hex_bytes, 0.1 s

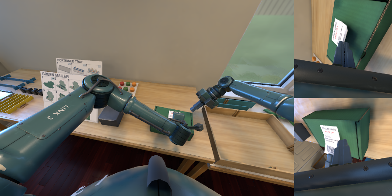R 269 448 410, -59 80 -6, 79 57 -22, 0. L 154 459 338, 21 65 73, -16 76 -63, 0. Base. Camera 584, 0 66 75, 100 0 0

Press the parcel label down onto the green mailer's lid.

80C76F8D2800800800FFD7FC840826800800800FED800800800
